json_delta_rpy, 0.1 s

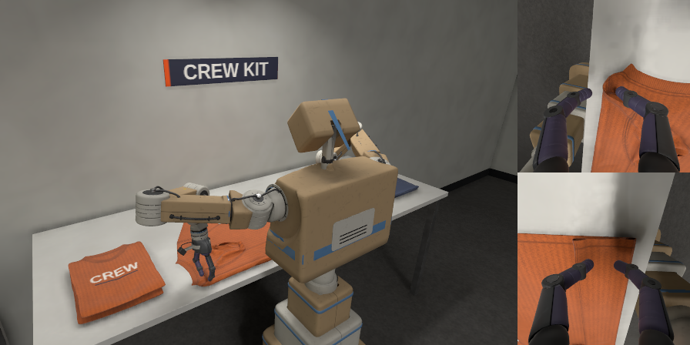R 251 -233 856, 0 0 -100, -100 0 0, 30, tips 0 -23 146, 0 23 147. L 199 383 854, -19 0 -98, 97 18 -18, 36, tips 0 27 146, 0 -26 146. Base. Camera -691 743 1633, 77 -51 -37, -55 -84 1

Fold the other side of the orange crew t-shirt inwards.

{"right": {"position": {"x": 9.6, "y": 0.5, "z": 8.9}, "grip": 0.18, "thumb": {"thumb_x": 0.0, "thumb_y": -4.8, "thumb_z": 2.0}, "index": {"index_x": 0.0, "index_y": 6.5, "index_z": 2.0}}, "left": {"position": {"x": 8.1, "y": 0.1, "z": 14.7}, "rotation": {"roll": 0.1, "pitch": -1.3, "yaw": 2.8}, "grip": 0.29}}
